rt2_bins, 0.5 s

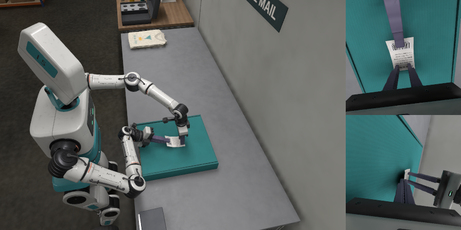R 498 -5 90, 87 -1 -50, 50 0 87, 0. L 585 -7 79, 6 0 -100, 1 100 1, 30. Base. Camera 366 -763 1181, 14 65 -75, 98 -20 1

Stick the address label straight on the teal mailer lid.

0 128 128 128 128 128 128 246 128 128 122 128 128 128 196 128 128 128
